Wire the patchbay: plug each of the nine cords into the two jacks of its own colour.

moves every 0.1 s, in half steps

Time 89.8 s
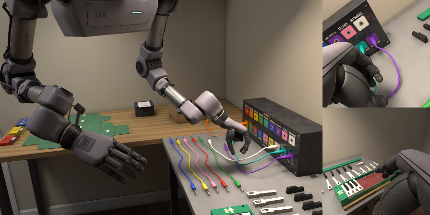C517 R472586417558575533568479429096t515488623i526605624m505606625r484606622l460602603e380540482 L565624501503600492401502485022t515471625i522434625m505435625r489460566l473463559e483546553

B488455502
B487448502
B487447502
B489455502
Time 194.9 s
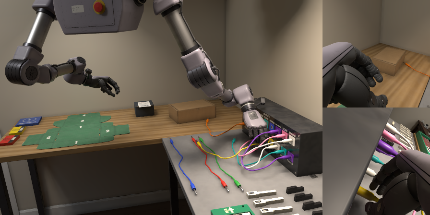C517 R597632536511599495509494401020t515529624i522565625m505564625r489540565l473538558e534551516 L436586606565575486458521412022t515472624i522435625m505434625r489460566l473462559e368540516

Rt500501500i500498500m500499500
R500500500t500505500i499495500m500495500
Ri499495500
Rt500504500i499494500m500495500
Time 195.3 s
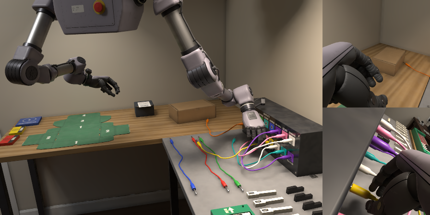C517 R596632535510599494506494400013t515533624i522561626m505561625r489540566l473538559e534551516 L436586606565575486458521412022t515472624i522435625m505434625r489460566l473462559e368540516

Rt500504500i499494500m500495500
Rt500504500i499494500m500495500
Rt500504500i499494500m500495500
Rt500499500i500499499m500495500
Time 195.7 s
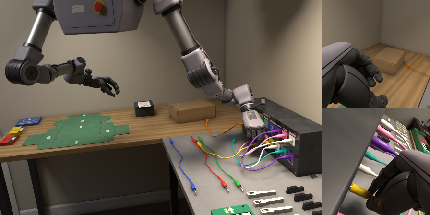C517 R596632535510599494506494400005t515536625i521556627m505555625r489540566l473538559e534551516 L436586606565575486458521412022t515472624i522435625m505434625r489460566l473462559e368540516

Rm500495500
Rm500494500
Rm500494500
Rt501511497i500495499m500495497r500500499
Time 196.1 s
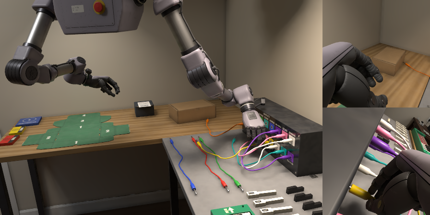C517 R596632535510599494506494400005t515533625i521555625m505552627r489540566l473538559e534551516 L436586606565575486458521412022t515472624i522435625m505434625r489460566l473462559e368540516

Rt503528489i499487495m500488492r500500497l500500498
Rt506541479i498480491m500481487
Rt506538480i499482491m500482488r500500497l500500497
Rt506539478i498481490m500480487r500500497
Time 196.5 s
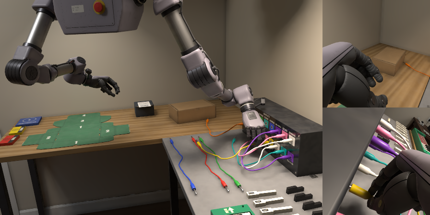C517 R596632535510599494506494400000t514537624i521553625m505551626r489540563l473538557e534551516 L436586606565575486458521412022t515472624i522435625m505434625r489460566l473462559e368540516

Rt507542476i498479490m500478486l500500498
Rr500500497l500500498
Ri498478489l500500498
R502500501t507542475m500477485r500501497l500501498
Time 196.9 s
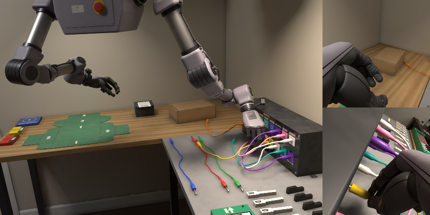C517 R596632535510599494506494400000t514538624i521553625m505551626r489540560l473538555e534551516 L436586606565575486458521412022t515472624i522435625m505434625r489460566l473462559e368540516

R511498501i498477488r500501497l500501498
R520496505
R522494506r500501498l500501498
R522492506
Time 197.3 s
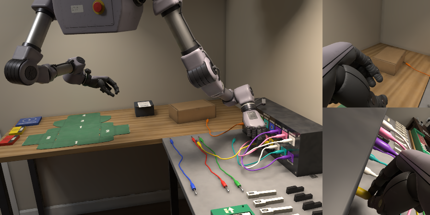C517 R596632535508599494506493400000t514538624i521553625m505551626r488541557l473539552e535551517 L435586606565575486458521412022t515472624i522435625m505434625r489460566l473462559e368540516

R524490506
R526490507
R525490509
R525492509
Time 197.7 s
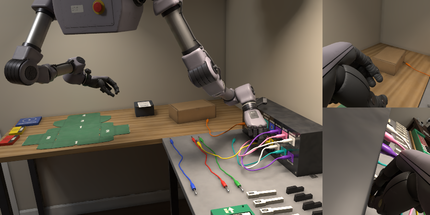C517 R598631536509599494506493400000t514538624i521553625m505551626r488542556l472540551e536550518 L435586606565575486458521412022t515472624i522435625m505434625r489460566l473462559e368540516

hold
R518494508
hold
R515494506
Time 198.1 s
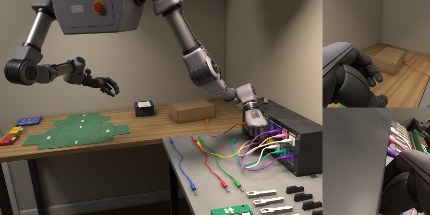C517 R599632536508599494506493400000t514538624i521553625m505551626r488542556l472540551e536550519 L435586606565575486458521412022t515472624i522435625m505434625r489460566l473462559e368540516

hold
R515494506
hold
R518494508
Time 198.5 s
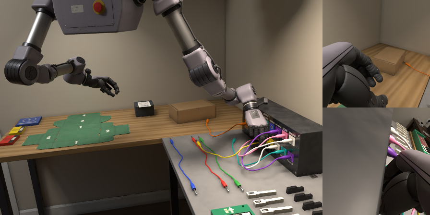C517 R599632536508599494506493400000t514538624i521553625m505551626r488542556l472540551e536550518 L435586606565575486458521412022t515472624i522435625m505434625r489460566l473462559e368540516

R523494508
R526494507
R527494508
R527494508
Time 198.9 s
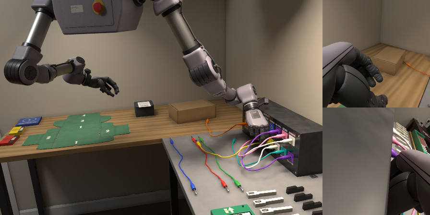C517 R599632536508599493506493400000t514538624i521553625m505551626r488542556l472540551e537550519 L435586606565575486457521412022t515472624i522435625m505434625r489460566l473462559e368540516

hold
hold
R513496505t507540479i498479490m500479487r500501500
R502498501t504524490i499490495m500491493r500499504l500499503
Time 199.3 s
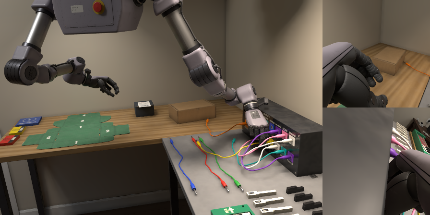C517 R599632536508599494506493400000t514538624i521553625m505551626r488542556l472540551e537550519 L435586606565575486458521412022t515472624i522435625m505434625r489460566l473462559e368540516

R500500500t502502498i500505499m500506498r500500507l501498506
Rt501492500i501511500m500512499r500500507l501498506
Rt501491500i501510500m500511499r500499506l500499505
Rt501491501
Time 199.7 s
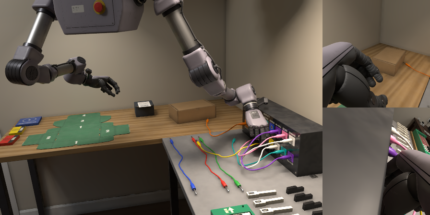C517 R600632536510599494506494400018t515531624i522564625m505563625r489541564l473537559e536550518 L436586606565575486458521412022t515472624i522435625m505434625r489460566l473462559e368540516

Rt500497501i500502501m500502501
R497494501i500499501r500499501
R495488502i500499500
R490478506t500501500
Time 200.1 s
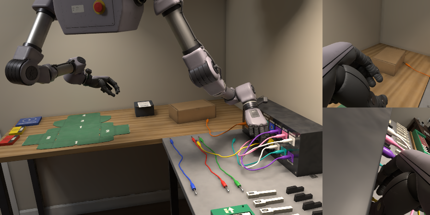C517 R599630536510599494506494400020t515529625i522564626m505564626r489540566l473537559e536550517 L436586606565575486458521412022t515472624i522435625m505434625r489460566l473462559e368540516

R485470510
R477456512
R469446510
R461436504502498501500
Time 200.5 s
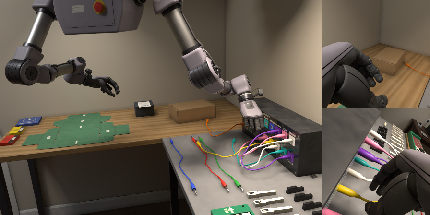C517 R593620538510599495506494400019t515530625i522564625m505564626r489540566l473537559e535550510 L436586606565575486458521412022t515472624i522435625m505434625r489460566l473462559e368540517

R454430500503492499500t500499500i500501500m500501500
R445438497503476499500
R436450501502458501500i500501500
R431466505501440503500
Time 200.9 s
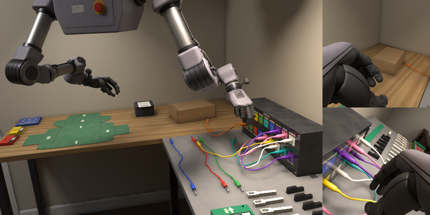C517 R582608538511599499528496404021t515529625i522565625m505565626r489540566l473537559e529549496 L436586606565575486458521412022t515472624i522435625m505434625r489460566l473462559e368540517

R431476512499426502500
R432484515499416502500
R436488517499412502500
R437492518502410501500
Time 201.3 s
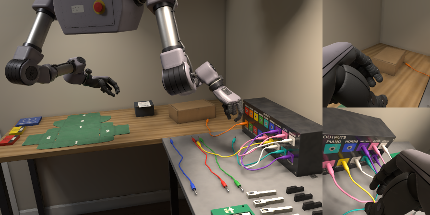C517 R568604542508600504576496436021t515529625i522565625m505565626r489540566l473537559e510549485 L436586606565575486458521412022t515472624i522435625m505434625r489460566l473462559e368540516

R436494519502410501500
R436498519502412501500
R440504521502416501500
R443510521502428501500
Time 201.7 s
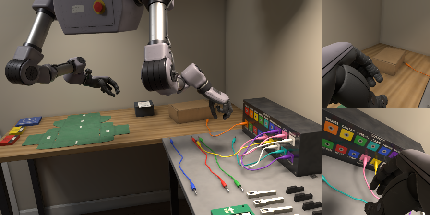C517 R557604546504600508599497485021t515529625i522565625m505565626r489540566l473537559e494542473 L436586606565575486458521412022t515472624i522435625m505434625r489460566l473462559e368540516

R451516518502446501500
R464518514502466501500
R479518509501484503500
R491510504
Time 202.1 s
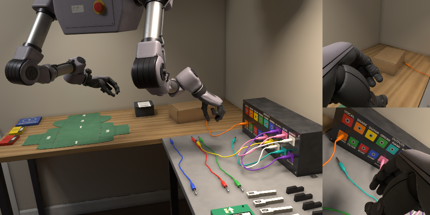C517 R549607548501600509599498511021t515529625i522565625m505565626r489540566l473537559e487539471 L436586606565575486458521412022t515472624i522435625m505434625r489460566l473462559e368540516

hold
hold
hold
B500504501
B501515505
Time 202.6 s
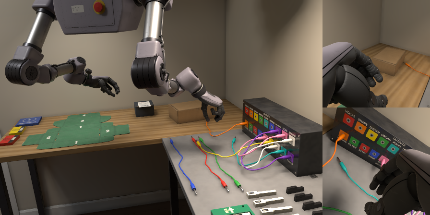C517 R548607549501600509599498511021t515529625i522565625m505565626r489540566l473537559e487540471 L435586606565575486458521412022t515472624i522435625m505434625r489460566l473462559e368540517

R496502503 B502530511
B502544516
B502555520
B502559522
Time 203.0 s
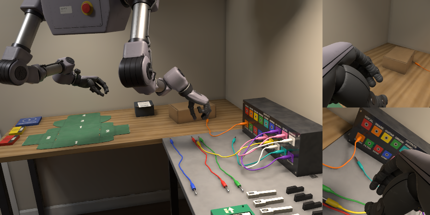C517 R532607560500600509599499515021t515529625i522565625m505565626r489540566l473537559e474540479 L417586612566575489461521410022t515472624i522435625m505434625r489460566l473462559e354540520

R500500500 B503559522
B503553520
B502543516
B501530511
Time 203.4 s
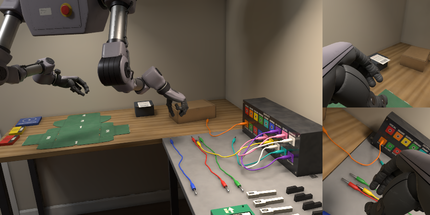C517 R509607574500600509598499521021t515529625i522565625m505565626r489540566l473537559e456540490 L391586620566575493467521408022t515472624i522435625m505434625r489460566l473462559e333540524

B500514506
hold
hold
hold
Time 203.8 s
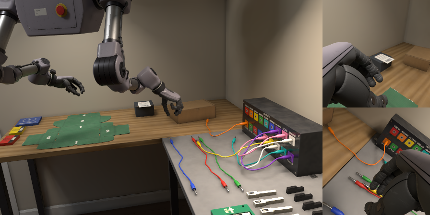C517 R506607576500600509598498522021t515529625i522565625m505565626r489540566l473537559e454540492 L387586620566575494468521408022t515472624i522435625m505434625r489460566l473462559e330540524

hold
hold
hold
R500502500
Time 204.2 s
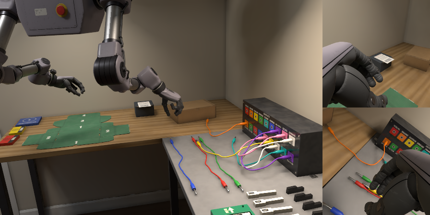C517 R506607576500600509598498522021t515529625i522565625m505565626r489540566l473537559e454540492 L387586620566575494468521408022t515472624i522435625m505434625r489460566l473462559e331540524

R497508500
R496528502
R496552502
R497578500
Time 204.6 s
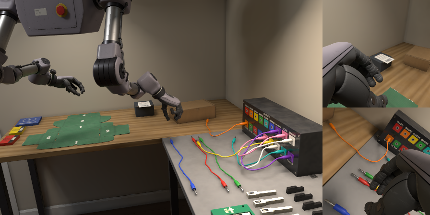C517 R505613576500600509598498522021t515529625i522565625m505565626r489540566l473537559e453541494 L387586620566575494468521408022t515472624i522435625m505434625r489460566l473462559e331540524

R497592500
R497590500
R499576502
R500550500
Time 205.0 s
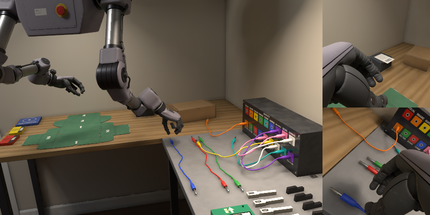C517 R505631576500600509598498522021t515529625i522565625m505565626r489540566l473537559e453545500 L387586620566575494468521408022t515472624i522435625m505434625r489460566l473462559e331540524

R501530498
R501514498
R500504500
hold
hold
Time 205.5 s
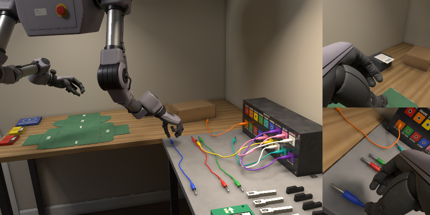C517 R505635576500600509598498522021t515529625i522565625m505565626r489540566l473537559e454547501 L387586620566575494468521408022t515472624i522435625m505434625r489460566l473462559e331540524

hold
hold
R501500498
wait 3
R500510507500502500500
R498520513500504500500
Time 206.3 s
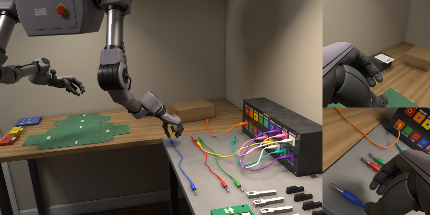C517 R505636576500600509598498522021t515529625i522565625m505565626r489540566l473537559e454547502 L387586620566575494468521408022t515472624i522435625m505434625r489460566l473462559e330540524

R495530521500508500500
R494536523500510500500
R496536516
R499530509500504500500
